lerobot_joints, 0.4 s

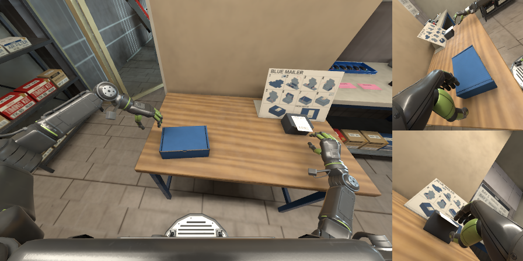R joints 2 25 41 68 120 -39 -103, 489 -590 83, 84 -12 -53, 53 -6 85, 28, tips 15 25 124, 21 68 126, 4 68 125, -12 69 122, -28 71 109. L joints 66 51 -65 85 102 -68 -50, 517 216 160, 1 0 -100, -24 97 -1, 59, tips 15 -10 124, 21 -83 125, 4 -83 125, -12 -84 121, -28 -86 109. Torso joints 460. Base. Head 0 50. Camera 100 -1 625, 64 0 -77, 0 -100 0
{"right_j1.pos": 2.3, "right_j2.pos": 24.8, "right_j3.pos": 40.9, "right_j4.pos": 67.8, "right_j5.pos": 119.5, "right_j6.pos": -38.7, "right_j7.pos": -102.6, "right_grip.pos": 29, "right_thumb_x.pos": 15.1, "right_thumb_y.pos": 25.0, "right_thumb_z.pos": 124.4, "right_index_x.pos": 20.8, "right_index_y.pos": 68.0, "right_index_z.pos": 125.6, "right_middle_x.pos": 4.3, "right_middle_y.pos": 68.3, "right_middle_z.pos": 125.2, "right_ring_x.pos": -12.1, "right_ring_y.pos": 68.8, "right_ring_z.pos": 121.7, "right_little_x.pos": -27.7, "right_little_y.pos": 71.1, "right_little_z.pos": 109.5, "left_j1.pos": 65.9, "left_j2.pos": 50.6, "left_j3.pos": -64.9, "left_j4.pos": 84.7, "left_j5.pos": 101.9, "left_j6.pos": -68.4, "left_j7.pos": -50.2, "left_grip.pos": 61, "left_thumb_x.pos": 15.0, "left_thumb_y.pos": -9.9, "left_thumb_z.pos": 124.2, "left_index_x.pos": 20.8, "left_index_y.pos": -83.5, "left_index_z.pos": 125.3, "left_middle_x.pos": 3.8, "left_middle_y.pos": -83.5, "left_middle_z.pos": 125.2, "left_ring_x.pos": -12.2, "left_ring_y.pos": -84.1, "left_ring_z.pos": 121.4, "left_little_x.pos": -27.8, "left_little_y.pos": -86.1, "left_little_z.pos": 108.9, "t1.pos": 460.0, "forward.pos": 0.0, "left.pos": 0.0, "turn_left.pos": 0.0, "pan.pos": 0.0, "tilt.pos": 50.0}

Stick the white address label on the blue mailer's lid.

{"right_j1.pos": 7.8, "right_j2.pos": 25.7, "right_j3.pos": 39.6, "right_j4.pos": 61.6, "right_j5.pos": 118.7, "right_j6.pos": -39.5, "right_j7.pos": -105.1, "right_grip.pos": 16, "right_thumb_x.pos": 15.2, "right_thumb_y.pos": 31.5, "right_thumb_z.pos": 124.4, "right_index_x.pos": 20.8, "right_index_y.pos": 59.4, "right_index_z.pos": 125.7, "right_middle_x.pos": 4.3, "right_middle_y.pos": 61.1, "right_middle_z.pos": 125.3, "right_ring_x.pos": -12.1, "right_ring_y.pos": 61.6, "right_ring_z.pos": 121.8, "right_little_x.pos": -27.7, "right_little_y.pos": 63.4, "right_little_z.pos": 109.5, "left_j1.pos": 66.0, "left_j2.pos": 50.4, "left_j3.pos": -65.1, "left_j4.pos": 84.7, "left_j5.pos": 101.6, "left_j6.pos": -68.5, "left_j7.pos": -50.0, "left_grip.pos": 61, "left_thumb_x.pos": 15.2, "left_thumb_y.pos": -9.8, "left_thumb_z.pos": 123.8, "left_index_x.pos": 20.7, "left_index_y.pos": -83.1, "left_index_z.pos": 125.2, "left_middle_x.pos": 3.8, "left_middle_y.pos": -83.4, "left_middle_z.pos": 125.1, "left_ring_x.pos": -12.2, "left_ring_y.pos": -84.0, "left_ring_z.pos": 121.4, "left_little_x.pos": -27.7, "left_little_y.pos": -86.0, "left_little_z.pos": 108.9, "t1.pos": 460.0, "forward.pos": 0.0, "left.pos": 0.0, "turn_left.pos": 0.0, "pan.pos": 0.0, "tilt.pos": 50.0}
